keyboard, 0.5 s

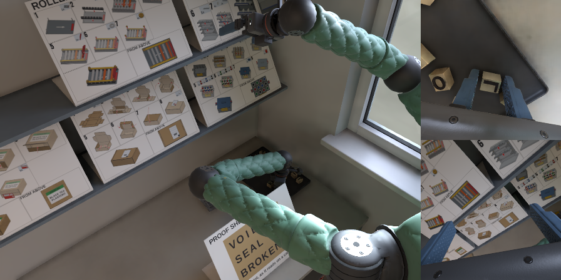R 57 498 981, -61 51 60, 79 46 41, 110. L 258 1417 1185, 0 100 0, -26 0 -97, 36. Base. Camera 1442, -3 67 74, 100 5 0

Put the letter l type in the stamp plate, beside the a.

L> x36
